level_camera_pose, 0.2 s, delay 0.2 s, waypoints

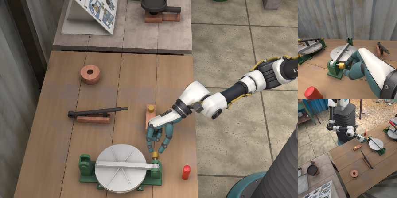R 41 1080 560, -15 68 -72, -98 -21 1, 6, tips 13 33 124, 15 64 126, 6 43 71, -10 40 64, -21 39 57. Base. Camera 1148, 1 82 58, 100 -1 0
R510770390485568428402479501006t500500500i500500500m500500500r500500500l500500500 B500500500

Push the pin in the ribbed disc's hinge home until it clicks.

R510771393484568428402479501001t502504501i500494500m500501503r500500503l500500502
